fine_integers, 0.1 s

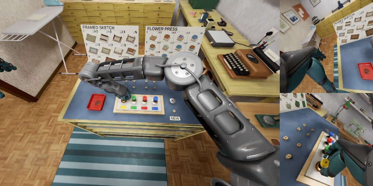R 521 -48 945, 0 0 -100, -54 -84 0, 34, tips 15 22 125, 24 71 125, 6 71 126, -10 40 66. L 560 272 1213, 0 0 -100, -100 0 0, 96, tips 15 12 123, 21 -106 124, 4 -106 125, -13 -107 122. Base. Head -24 58. Camera 223 -28 1431, 49 -22 -85, -41 -91 0
52054,-4780,94516,-30093,8891,25,3365,1537,2225,12455,2368,7099,12498,577,7082,12566,-997,3993,6602,56041,27189,121266,22220,-22201,3,9600,1507,1201,12308,2108,-10565,12424,400,-10619,12530,-1252,-10689,12155,0,0,0,-4210,10097

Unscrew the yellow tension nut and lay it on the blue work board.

52108,-4912,94516,-27252,15550,11,3388,1559,2186,12459,2366,7103,12495,577,7075,12569,-999,3993,6612,56039,27185,121263,22215,-22198,8,9600,1507,1201,12308,2108,-10565,12424,399,-10619,12530,-1252,-10689,12155,-6,6,-2,-4207,10096
